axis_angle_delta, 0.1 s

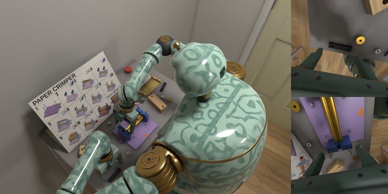R 378 77 95, 0 21 -98, -100 1 0, 82. L 287 255 56, -20 1 -98, -1 -100 0, 87. Base. Camera -37 448 996, 39 -50 -78, -78 -62 1

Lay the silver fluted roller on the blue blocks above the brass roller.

right position: 1.4 -3.0 3.5; rotation: -1.00 -0.02 -0.02 1.0
left position: 0.0 0.0 0.0
base: 0.0 0.0 0.0
